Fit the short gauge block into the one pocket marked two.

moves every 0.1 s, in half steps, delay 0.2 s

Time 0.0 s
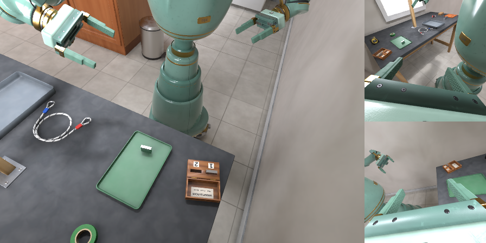C555 R455585371591538482474517405110e405580451 L568599423417543465476529593110e636577511

hold
R500498500 L500502500e509492496
Re499508498 L500510500e523484491
Re497516495 L500522500e527486488
R500498500e497524495 L500528500e525498489
Re497526493 L500532500e521506489
Re497526493 L500530500e519510490
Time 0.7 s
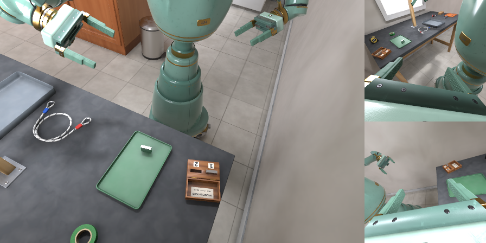C555 R455585371591539482475517405110e405583450 L568604423417543465476529593110e641575509

Re497522493 L502526500e514508491
R500500500 L501518502e512504495
Le507496496
hold
hold
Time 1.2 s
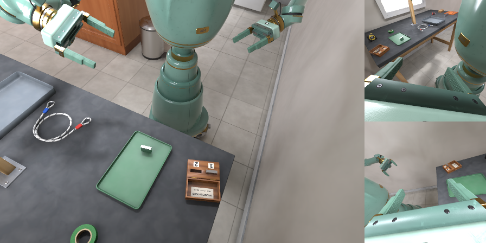C555 R455585371591539482474517405110e404588449 L568609423417543465476529593110e644577507

hold
hold
R510504492501504502492
R523510483503510505483
R540520470506518508500
R555530458510526511492 L500500500
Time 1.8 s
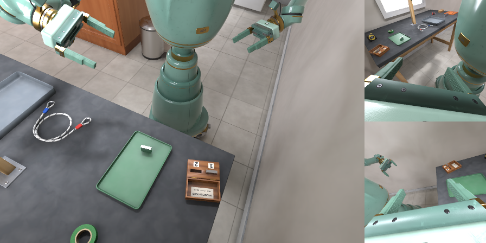C555 R456586370590539482473517405102e404588448 L568609423417543465476529593110e645576507

R565532450511532513500
R570532447511534515492
R570534447511534515500e519520453
R570536447511534515491e521520445
R568536446511534515500e521516435
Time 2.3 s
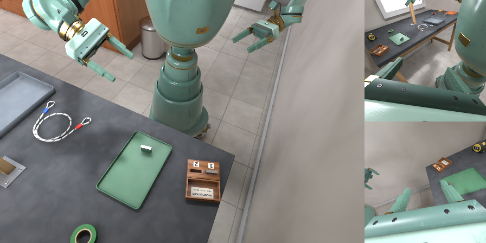C555 R472594357578551464448521417077e409594440 L568609423417543465476529593110e645576507

R568534446511534515492e526510426
R568534448511536515500e536510418
R565532450511534515500e545512414
R558528456509530512500
R550524462508524510500e530488425
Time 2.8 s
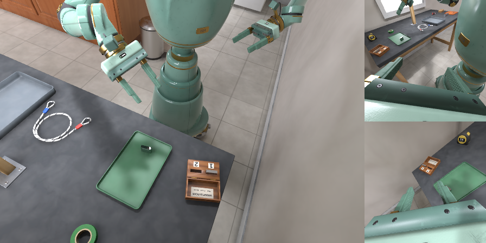C555 R490603343558564450423521439060e417597420 L568609423417543465476529593110e645576507

R546520470508522510500e491432406
R537518474506520510500e469390394
R528518476506516508500e478380400
R523518479507514506500e498390413
R520516478505516505500e516404424
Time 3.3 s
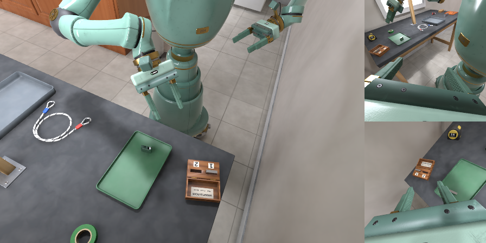C555 R502608335542572445412517456060e418586401 L568609423417543465476529593110e645576507

R520516476504518507500e531418431
R530518470508520508500e557434431
R539522464510522511500e577458436
R548524460509526512500e596482442
R559528458509530514500e612500450
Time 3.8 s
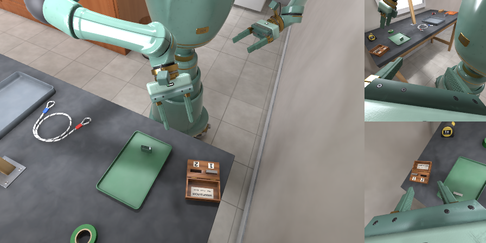C555 R511614327527578444405514473060e429561377 L568609423417543465476530593110e645576507

R566532456511532515500e628494454
R566534456511532513500e636480462
R561534459509528512500e633478476
R553540465506520510500e615490492
R543548473503512505500e594500502
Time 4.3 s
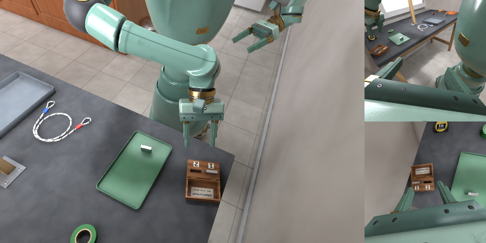C555 R527623316503585448400504501060e462558366 L568609423417543465476529593110e645576507

R534552477e572514509
R526546484
R516534493
R511520498
R504512499
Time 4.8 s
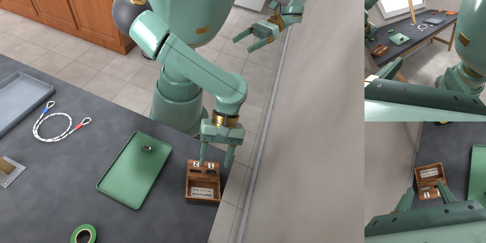C555 R537635309495586450400500509060e480561368 L568610423417543465476529593110e645576507

R502506500
R500502502
hold
hold
hold
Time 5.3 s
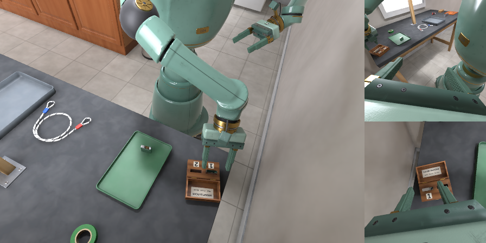C555 R538637309496586450400500508060e481562369 L568609423417543465476529593110e645576507

R500508500
R498518500
R498530501500502500500e513508505
R498536501500502498500e515512506
R500534500
R498528501
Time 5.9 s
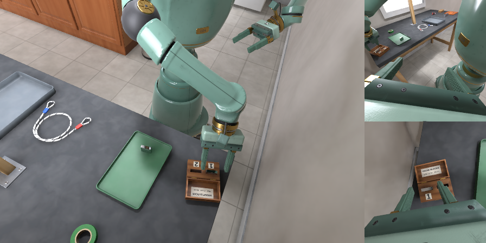C555 R537641309496587450400500509060e482564369 L568610423417543465476529593110e645576507

R500518502
R500510500
R500504500
hold
hold
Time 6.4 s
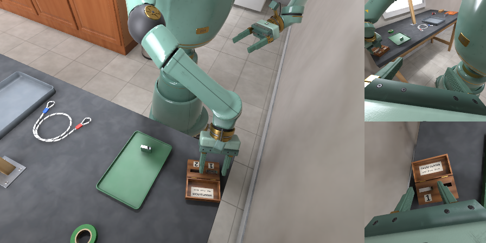C555 R537647309496587450400501509060e485568371 L568609423417543465476529593110e645576507

R500500500500500500465
hold
hold
hold
hold
hold
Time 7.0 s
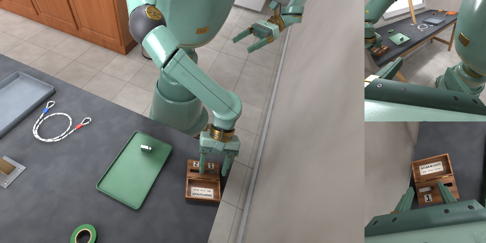C555 R537648309496587450400501509060e485568371 L568610423417543465476529593110e645576507

hold
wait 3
R500496502
R500492502
R498484500
R498478500498500500500
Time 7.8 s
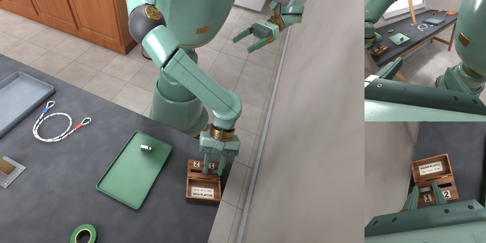C555 R537647309496587450400501509034e485568371 L568610423417543465476529593110e645576507

R489476502492500498500
R479476503486500497500e460476485
R460484505480500497500e453468483
R451492509478500497500e452466485
R452502511481500495500e457482490
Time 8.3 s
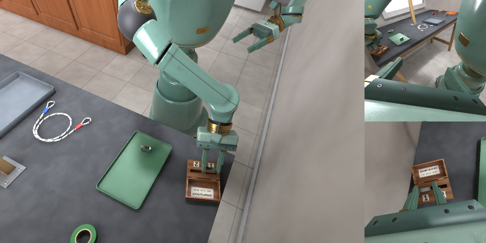C555 R534642309497583444400503509034e479564369 L568609423417543465476529593110e645576507

R463508508484500496500
R481510504
R491508502
hold
R500500500
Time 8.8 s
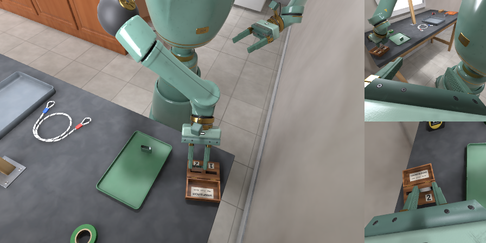C555 R525643311499575434401507509034e470560367 L568609423417543465476529593110e645576507

R500500500
hold
R500498500498500500500
hold
R500500502
hold
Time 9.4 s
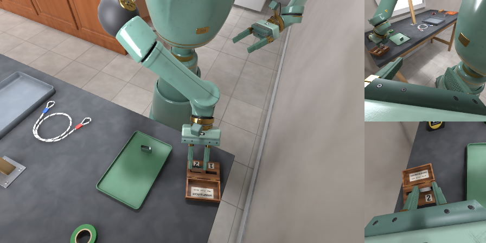C555 R525643311499574433401507509034e470561367 L568609423417543465476529593110e645576507

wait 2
R498502500
R498504501
R500506502
R500504502
R498502501498500500500e504496499
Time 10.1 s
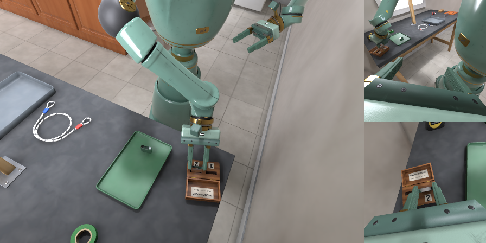C555 R525645311499574433401507509034e470561367 L568609423417543465476529593110e645576507

R497500503500500500500e505492497
R498500501510500502500
R499502498519502505500
R499502496522502503500
R501502496522500503500
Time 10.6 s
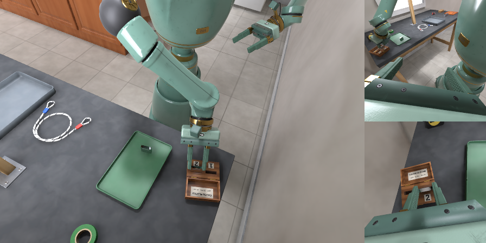C555 R524645311498577436401505509034e470560367 L568610423417543465476529593110e645576507

R500502498518500502500
R500502498514500503500
R500502500
hold
hold
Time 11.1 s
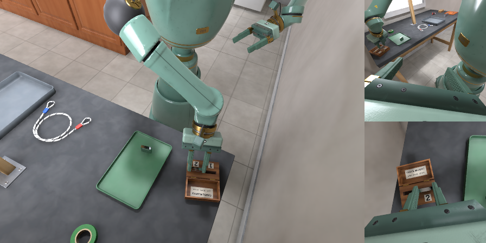C555 R525646310496586450400501510034e473560367 L568609423417543465476529593110e645576507

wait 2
R500502500
R500506500
R500506502
R500504500
hold
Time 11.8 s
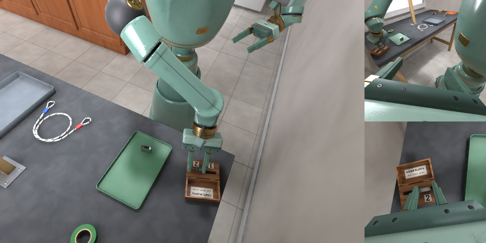C555 R525647310496586450400501510034e474561367 L568610423417543465476529593110e645576507

hold
hold
R498502500502498500513
hold
R500502500500500500500
hold
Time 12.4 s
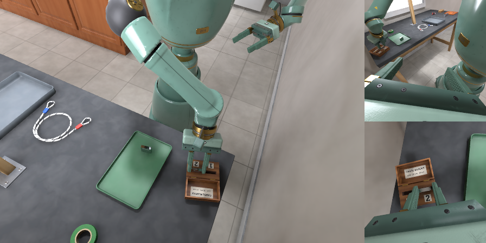C555 R525648310496587450400501509035e474561367 L568609423417543465476529593110e645576507

R500496502
R498492501
R499482504
R500470510
R501454521500500500523
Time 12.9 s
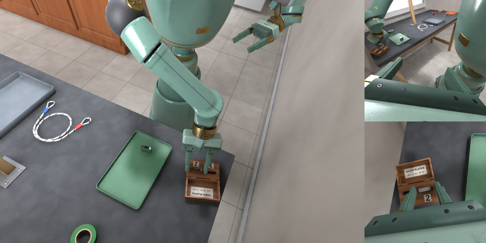C555 R525647310496587450400501509047e473561367 L568609423417543465476529593110e645576507

R502442533
R503436540
R502438544
R501448537
R502464527e492468498
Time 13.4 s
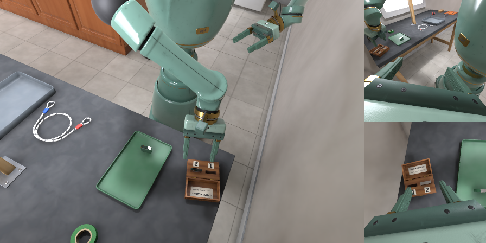C555 R525633318496586450400501509070e467549365 L568609423417543465476529593110e645576507

R501480515e498480500
R501492506e500490500
hold
hold
hold
